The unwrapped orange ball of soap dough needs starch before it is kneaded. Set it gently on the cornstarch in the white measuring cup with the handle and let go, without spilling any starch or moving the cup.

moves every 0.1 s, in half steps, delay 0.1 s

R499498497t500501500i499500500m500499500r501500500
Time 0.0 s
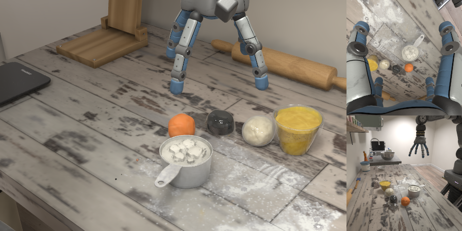C532 R513571394501600500425500566126t500427623i572500623m500572623r428500623e462508348

R497502507t500512500i488500500m500488500r512500500
R494512526
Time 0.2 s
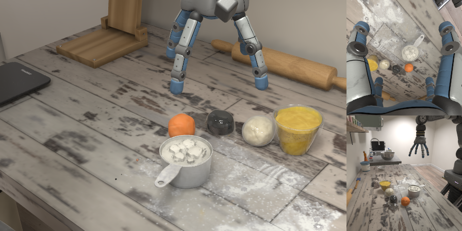C532 R512572395501600500425500566126t500431624i569500624m500569624r431500624e462508349

R489522550t500511499i490500499m500490499r510500499
R485532573503500499500t500507499i490500499m500490499r510500499
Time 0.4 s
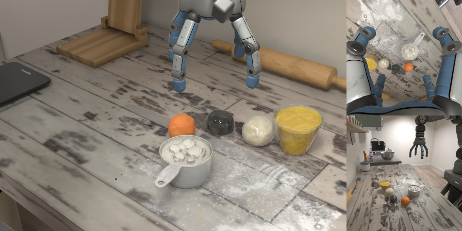C532 R511574400500600500425500566108t500439623i561500624m500561624r439500624e463509352

R483540585t500506500i489500500m500489500r511500500
R482544589503500499500t500505500i495500500m500495500r505500500
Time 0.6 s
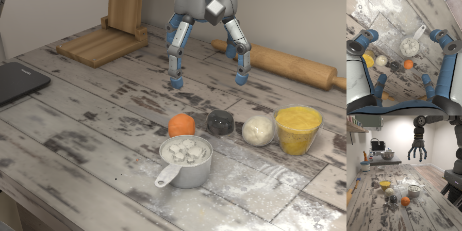C532 R510579410501600501425500566098t500443623i555500623m500555623r445500623e465512358

R482546589505500498500t500505500i495500500m500495500r505500500
R480548588t500506500i496500500m500496500r504500500
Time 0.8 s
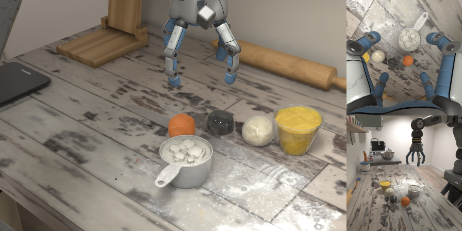C532 R508584420501600502425500566093t500446623i552500623m500552623r448500623e467516364

R481550586t500500501i491500500m500491500r509500500
R483554585505500498500t500514500i473500496m500473496r527500496
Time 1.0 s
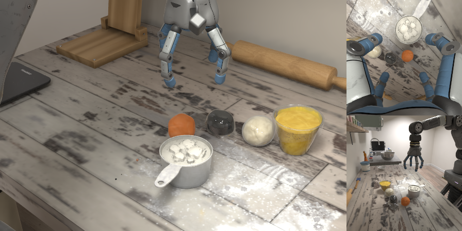C532 R506588427501600502425500566088t500449623i550500623m500550623r450500623e468519368

R485558582t500501500i498500500m500498500r502500500
R485562577t500514498i487500498m500487498r513500498
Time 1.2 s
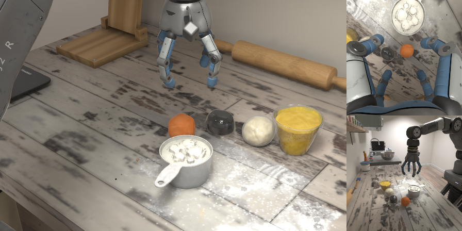C532 R504595437502600504425499566070t500454624i537500622m500537622r463500622e469525375

R487566569503500499500t500496499i513500501m500513501r487500501
R489570559505500498500t500496500
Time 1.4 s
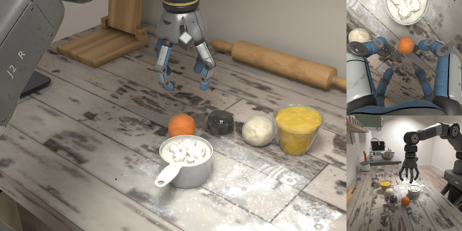C532 R502602445502600504425499566066t500458623i536500622m500536622r464500622e469533381

R494562539i512500501m500512501r488500501
R498546519
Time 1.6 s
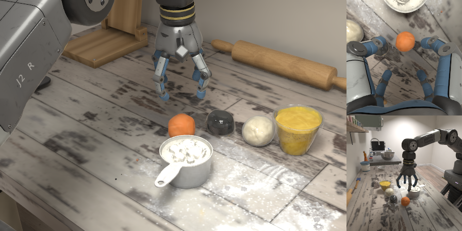C532 R501610452503600506425499566079t500453623i545500623m500545623r455500623e470542386

R499526506
R500508500
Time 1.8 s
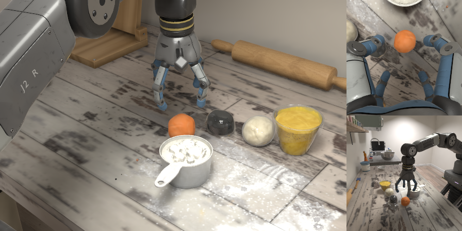C532 R501614453503600506425498566083t500451623i548500623m500548623r452500623e470546389

hold
hold
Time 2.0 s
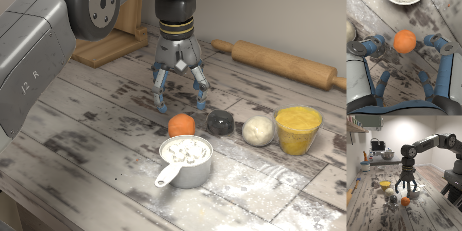C532 R501615454503600506425498566084t500451623i548500623m500548623r452500623e470547389

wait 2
R501496494
hold
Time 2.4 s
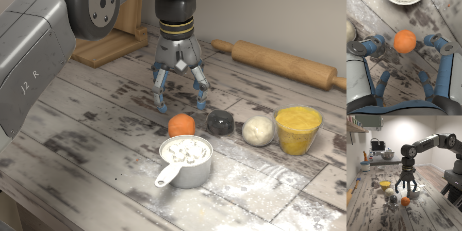C532 R501615454503600506425498566084t500451623i548500623m500548623r452500623e470547389

hold
R500496496
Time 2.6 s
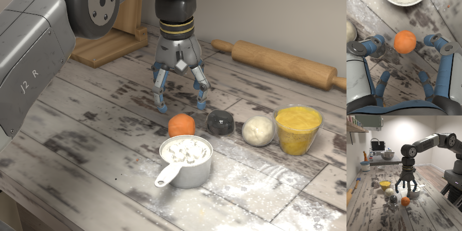C532 R501615453503600506425498566084t500451623i548500623m500548623r452500623e470547389

hold
hold
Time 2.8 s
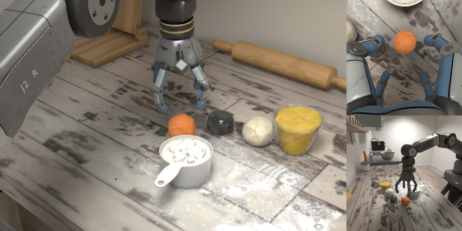C532 R501615453503600506425498566084t500451623i548500623m500548623r452500623e470546389

R501518498t500505500i495500500m500495500r505500500
R501538498499500502500
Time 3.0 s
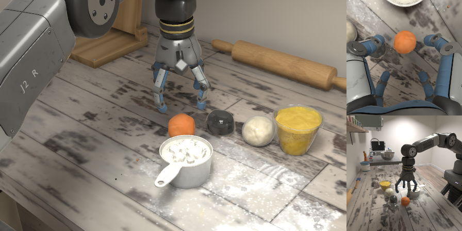C532 R501616453503600506425498566083t500452623i548500623m500548623r452500623e470547389

R500552500497500501500t500505500
R502552501t500505500i495500500m500495500r505500500
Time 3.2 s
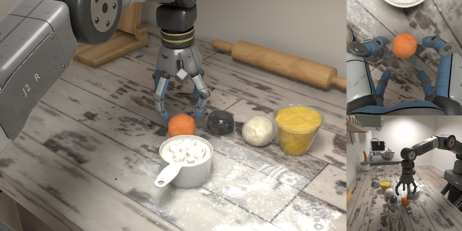C532 R501622453502600505425498566075t500456623i544500623m500544623r456500623e471551390

R500542500t500505500i495500500m500495500r505500500
R501528498t500505500i495500500m500495500r505500500
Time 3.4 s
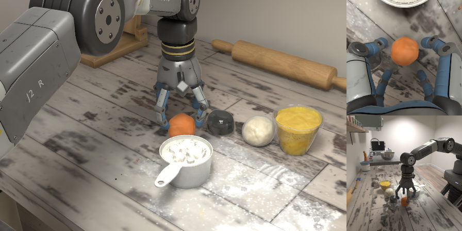C532 R501627454502600505425499566070t500459623i542500623m500542623r458500623e471554391

R501512498t500505500i495500500m500495500r505500500
R501502498t500505500i495500500m500495500r505500500
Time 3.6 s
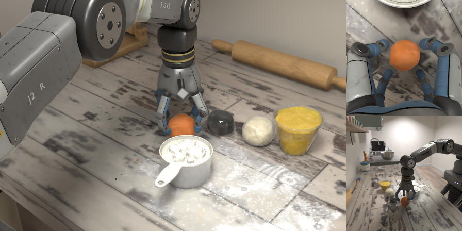C532 R501629454502600505425499566066t500461623i540500623m500540623r460500623e471555391

Rt500505500i495500500m500495500r505500500
Rt500506500i495500500m500495500r505500500
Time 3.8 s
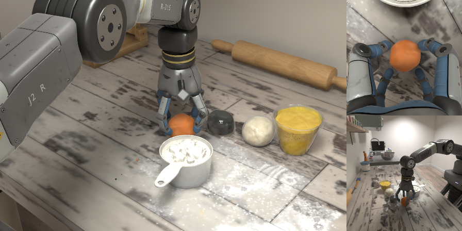C532 R502629454503600505425499566059t500465623i536500623m500536623r464500623e471555391

Rt500506500i494500500m500494500r506500500
R500496496t500506500i494500500m500494500r506500500
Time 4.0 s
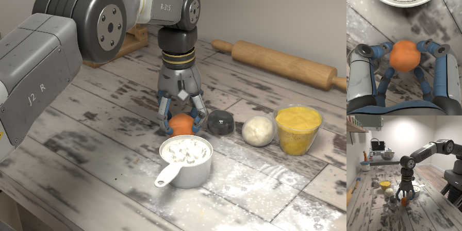C532 R502629454503600505425499566054t500467623i534500623m500534623r466500623e471555391

Rt500506500i494500500m500494500r506500500
Rt500506500i494500500m500494500r506500500
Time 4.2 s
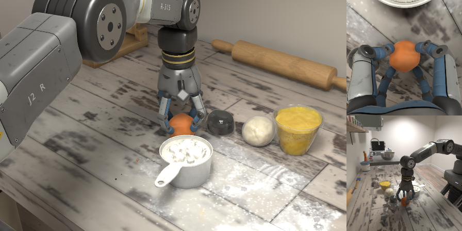C532 R501629454503600505425499566047t500471623i532500624m500531623r469500624e471555391

Rt500506499i493500499m500494499r506500499
Rt500507499i493500499m500493499r507500499
Rt500502499i492500499m500493499r507500499
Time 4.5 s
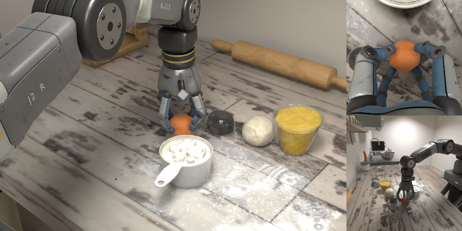C532 R501629454503600505425499566043t500472624i530500624m500528624r471500624e471555391

Rt500502499i497500499r507500499
Rt500505498i494500498m500495498r506500498
Rt500507498i493500497m500493497r507500497
R499496497
R500482496i493500498
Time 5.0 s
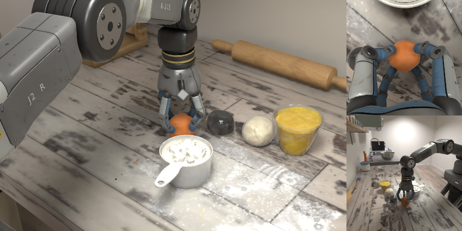C532 R502629454503600505425499566041t500474624i529500624m500528624r471500624e471555391

R499462493m500494498
R499438488
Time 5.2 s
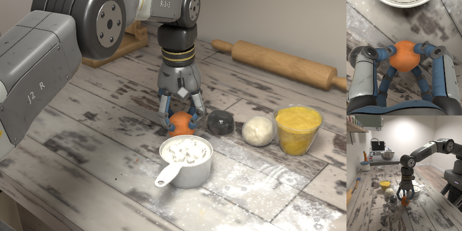C532 R501626454503600505425499566040t500474624i529500624m500528623r472500623e471553391

R500422482
R500430478
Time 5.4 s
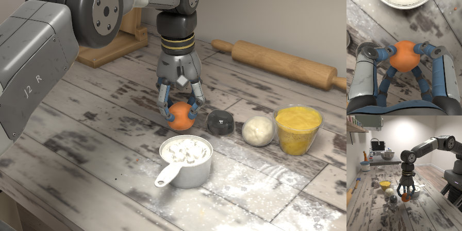C532 R501620453503600505425499566040t500474624i529500623m500528623r472500623e471550390

R500450478
R501472485
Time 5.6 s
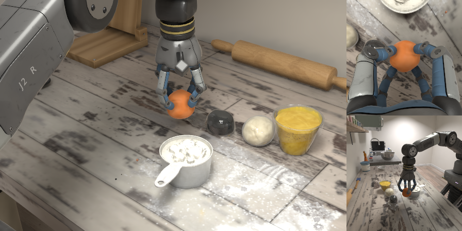C532 R501612450503600505425499566040t500475624i529500623m500528623r472500623e470542387

hold
hold
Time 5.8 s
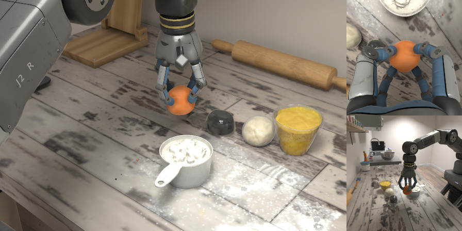C532 R501611449503600505425499566040t500475624i529500623m500528623r472500623e470541386

hold
hold
R501484485499500502500
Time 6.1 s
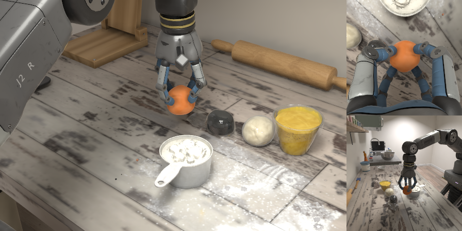C532 R501611450503600505425499566040t500475623i529500623m500528623r472500623e470541386

R501470470
R505464444497500501500
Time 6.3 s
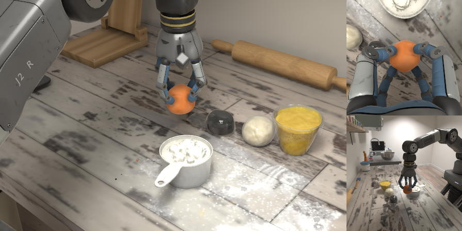C532 R502609447502600504425498566039t500475623i528500623m500528623r472500623e470538384

R509468422495500502500
R509480411494500504500r505500499
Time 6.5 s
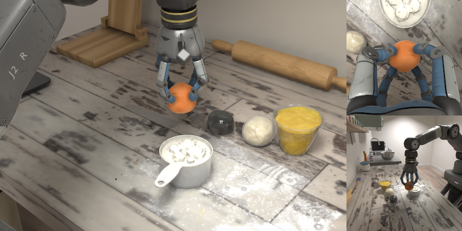C532 R503605439501600503425499566039t500475623i528500623m500527623r472500623e469531379

R508492415
R505500434497500501500
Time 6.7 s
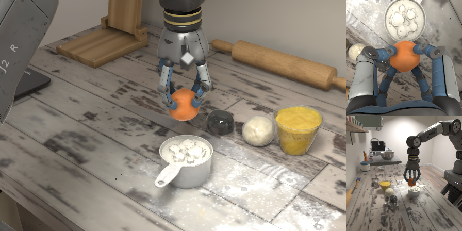C532 R503605430500600501425499566039t500475623i528500623m500527623r472500623e469525374

R504504455497500501500
R501502479
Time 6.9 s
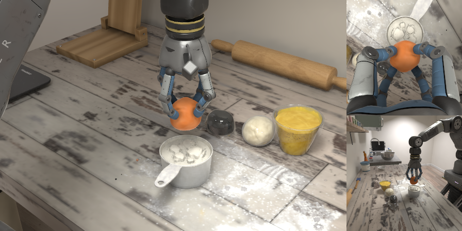C532 R504605425500600501425500566039t500475623i528500623m500527623r472500623e469523371

R500498491
hold
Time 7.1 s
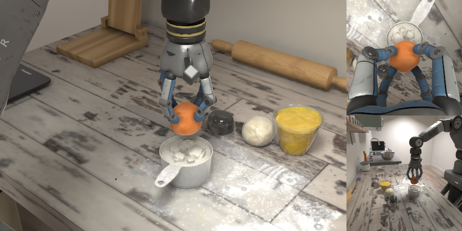C532 R504606424500600500425500566039t500475623i528500623m500527623r472500623e469522371

hold
R501516498
R501536498
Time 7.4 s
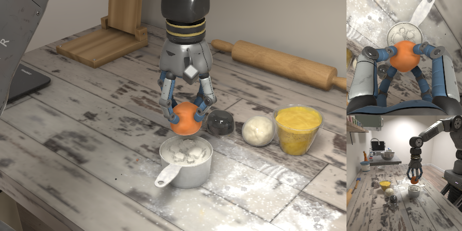C532 R504606424500600500425500566039t500475623i528500623m500527623r472500623e469523372

R499546497
R499546497
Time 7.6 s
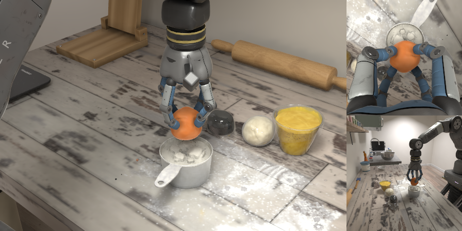C532 R504610424500600500425500566039t500475623i528500623m500527623r472500623e470524372

R499538497
R499528497
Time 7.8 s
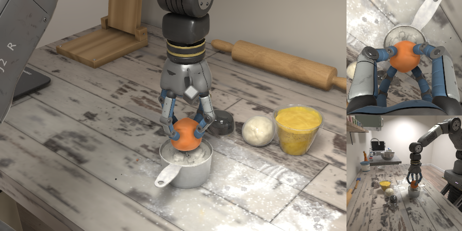C532 R504616424500600500425500566039t500475623i528500623m500527623r473500623e471526374

R500522496
R500520496
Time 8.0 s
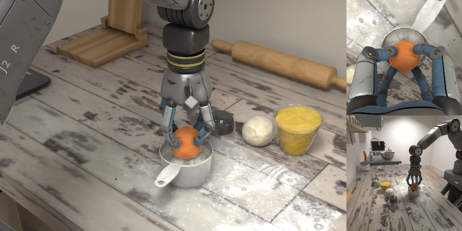C532 R504619424500600500425500566038t500476623i528500623m500527623r473500623e472527375

R499518497
R501518498
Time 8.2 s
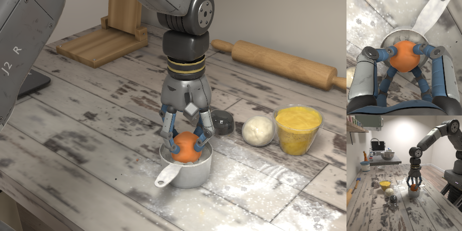C532 R504622424500600500425500566038t500476623i528500623m500527623r473500623e472528376

R501510498
hold
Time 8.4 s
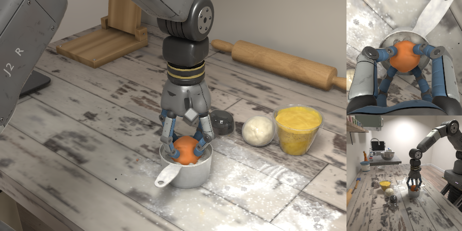C532 R504623424500600500425500566038t500476623i528500623m500527623r473500623e472529376

hold
hold
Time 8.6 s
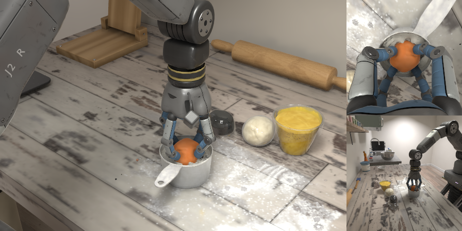C532 R504624424500600500425500566038t500476623i528500623m500527623r473500623e472529376

hold
R499494497
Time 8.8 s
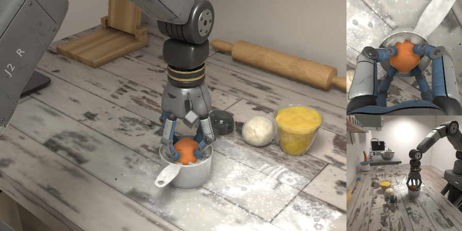C532 R504624424500600500425500566038t500476623i528500623m500527623r473500623e472529376

R499490497t500502499i496500499m500497499r503500499
R499484497t500497500i500500499m500501500r500500499
